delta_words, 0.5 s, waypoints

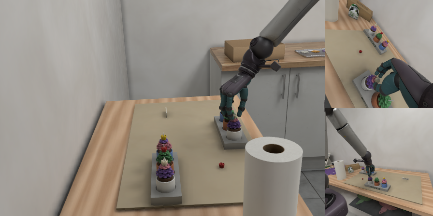R 218 457 1103, 0 100 0, -90 0 -44, 21, tips 15 29 125, 24 65 126, 6 65 126, -10 41 63, -22 40 58. Base. Camera 575, -2 36 93, 100 5 0

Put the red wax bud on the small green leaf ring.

R left 1 up 29 near 2 cw 1 open 4t500498500i500502500m500502500r500499503l501499502 B500500500
